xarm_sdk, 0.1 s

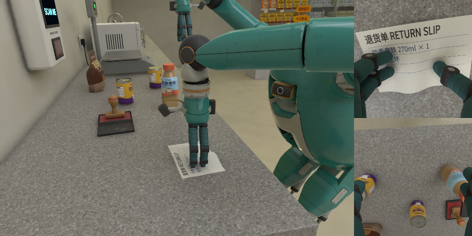R 460 -201 234, 0 0 -100, 0 100 0, 126, tips 0 -75 146, 12 74 147, -12 74 147. L 529 266 16, 1 1 -100, -13 -99 -1, 53, tips 0 36 145, 12 -35 146, -12 -33 146. Camera 654 757 325, -15 -91 -39, -98 18 -3
right.set_servo_cartesian([460.5, -200.8, 234.0, 179.9, 0.0, 179.9])
right.set_gripper_position(850)
right.move_thumb(0.0, -74.9, 145.6)
right.move_index(11.5, 73.6, 146.7)
right.move_middle(-11.5, 73.6, 146.7)
left.set_servo_cartesian([529.1, 265.6, 16.3, -179.5, -0.3, -7.3])
left.set_gripper_position(354)
left.move_thumb(0.0, 35.7, 144.9)
left.move_index(11.5, -34.7, 146.3)
left.move_middle(-11.5, -33.3, 146.3)

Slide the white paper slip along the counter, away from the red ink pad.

right.set_servo_cartesian([460.9, -200.4, 234.0, 180.0, 0.0, 179.9])
left.set_servo_cartesian([528.2, 302.5, 12.3, -179.5, -0.2, -7.3])
left.set_gripper_position(367)
left.move_thumb(0.0, 35.2, 144.7)
left.move_index(11.5, -34.6, 146.4)
left.move_middle(-11.5, -37.4, 147.3)
